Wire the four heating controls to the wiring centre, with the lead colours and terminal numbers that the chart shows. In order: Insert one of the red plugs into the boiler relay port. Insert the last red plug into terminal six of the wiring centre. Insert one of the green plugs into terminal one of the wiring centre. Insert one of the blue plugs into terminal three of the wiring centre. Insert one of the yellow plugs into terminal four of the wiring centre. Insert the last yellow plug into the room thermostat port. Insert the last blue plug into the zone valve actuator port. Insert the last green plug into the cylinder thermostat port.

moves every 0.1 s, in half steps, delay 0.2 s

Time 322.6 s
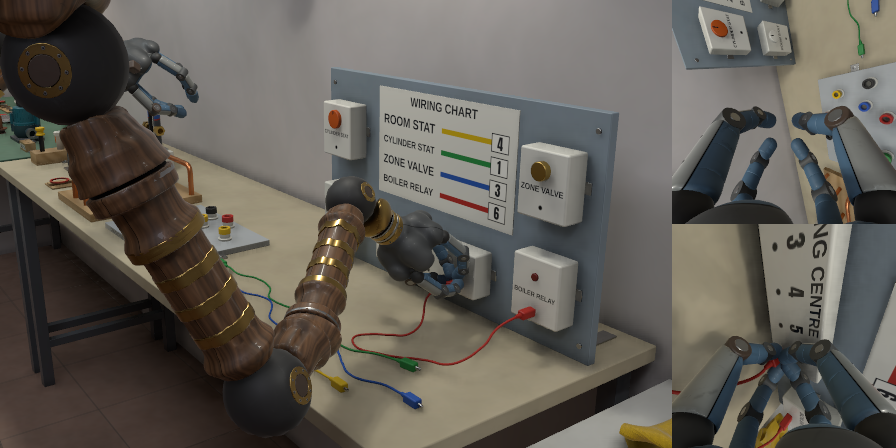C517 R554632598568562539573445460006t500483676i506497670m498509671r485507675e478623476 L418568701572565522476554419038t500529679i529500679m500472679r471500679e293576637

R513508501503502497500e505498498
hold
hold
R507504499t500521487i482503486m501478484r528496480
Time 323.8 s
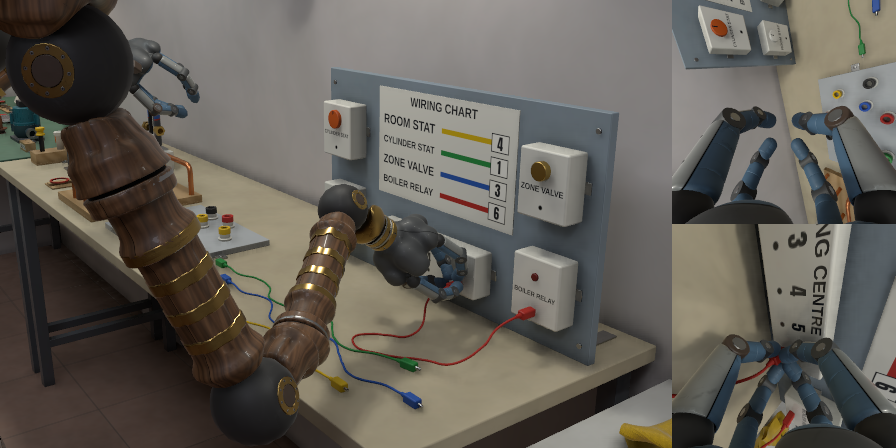C517 R553633597571559539571444457013t500480677i509496670m499512672r481507676e473625474 L419568701572565522476554419038t500529679i529500679m500472679r471500679e293576637

R447478482500498500500i512502506m501510505e464514497
R426474494498490499500i508502504m500507503r496497502e460514497
R411474507498480499500i505501503m500504502e455514497
R409478522498472499500i503501501
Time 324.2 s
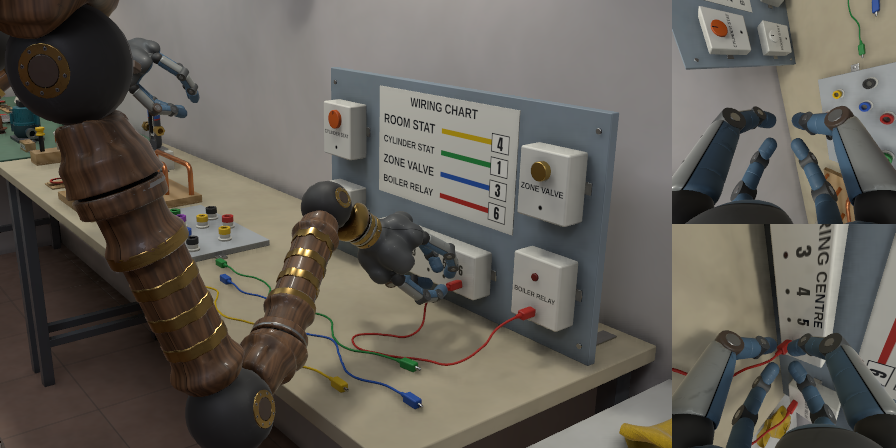C517 R543629594570559541572444459034t500472678i524499677m500525678r472501678e463629473 L419568701572565522476554419038t500529679i529500679m500472679r471500679e293576637

R414482529497466501500r500499500
R423486533497464501500m500501500e496500494
R429488535499464502500i501500500e516496490
R435490536499462502500e531492490
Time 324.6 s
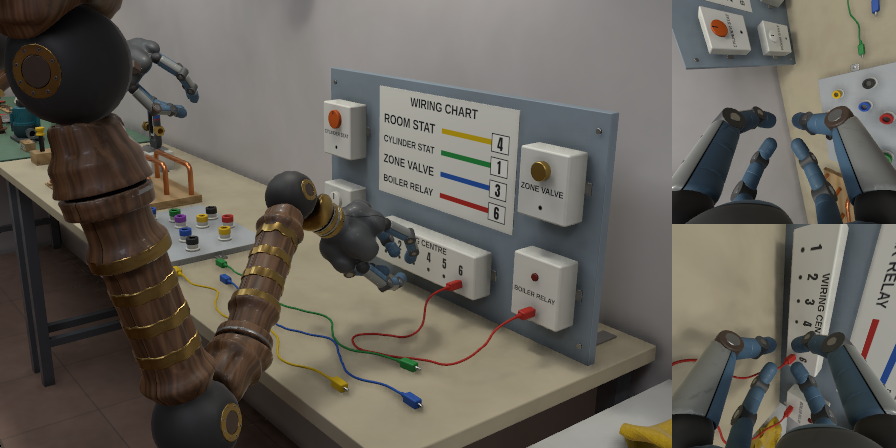C517 R523625600559560554579443477036t500472678i528500679m500528679r471500679e456630472 L419568701572565522476554419038t500529679i529500679m500472679r471500679e293576637

R439492536497462501500e541490492
R441492537497462501500e551486495
R443492538499462502500e559482496
R446494537499462502500e564478499
